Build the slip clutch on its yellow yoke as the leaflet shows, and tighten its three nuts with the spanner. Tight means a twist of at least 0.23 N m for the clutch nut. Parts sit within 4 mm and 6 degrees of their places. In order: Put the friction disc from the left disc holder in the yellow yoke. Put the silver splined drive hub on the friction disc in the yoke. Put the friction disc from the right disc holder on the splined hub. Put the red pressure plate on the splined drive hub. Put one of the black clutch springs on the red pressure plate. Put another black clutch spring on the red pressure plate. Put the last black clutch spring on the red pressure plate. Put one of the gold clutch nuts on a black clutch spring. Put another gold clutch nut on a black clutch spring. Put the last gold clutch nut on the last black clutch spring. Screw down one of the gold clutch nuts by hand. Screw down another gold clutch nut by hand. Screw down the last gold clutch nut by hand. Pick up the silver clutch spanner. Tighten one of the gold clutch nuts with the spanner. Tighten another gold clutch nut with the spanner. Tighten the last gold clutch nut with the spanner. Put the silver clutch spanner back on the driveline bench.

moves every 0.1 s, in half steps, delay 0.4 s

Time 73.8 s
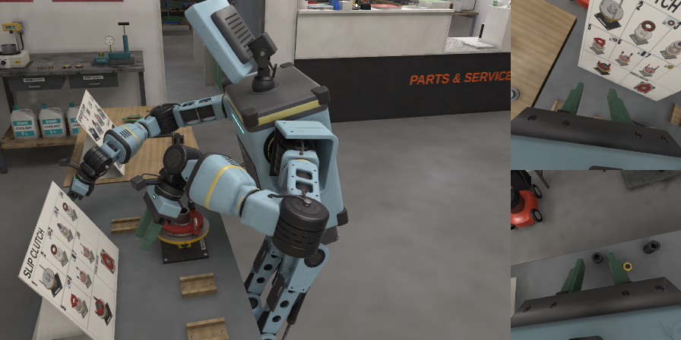C525 R337697579439577485477501597043e418639647 L435649463453586478457499590045e522614430

R480538494
R482538495
R490528498
R497518500
R499510501
R500508500
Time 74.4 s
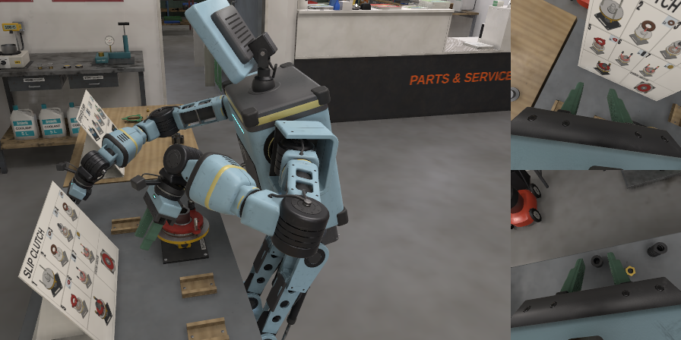C525 R334703579439578485477501597043e419642641 L435649463453586478457499590045e522614430

hold
hold
hold
R500500500500500500474
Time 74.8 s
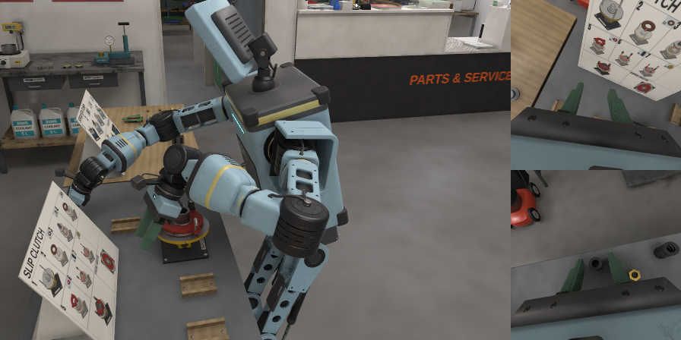C525 R333706579439578485477501597043e419643639 L435649463453586478457499590045e522614430

hold
hold
hold
hold
hold
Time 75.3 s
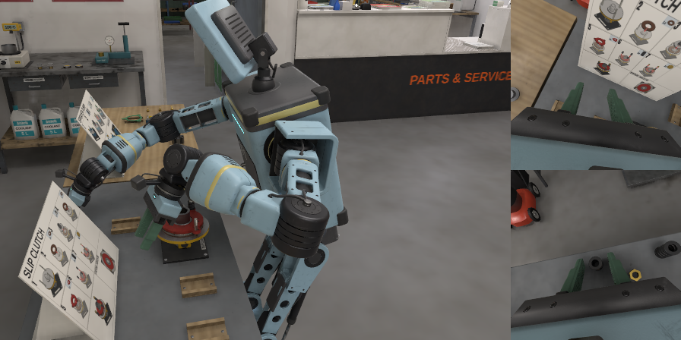C525 R333707578439578485477501597035e419644639 L435649463453586478457499590045e522614430

R500500500500500500495
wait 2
R500488500
R506474500
R533454497500494500500
R568442494500486497500
R589438490502480496500
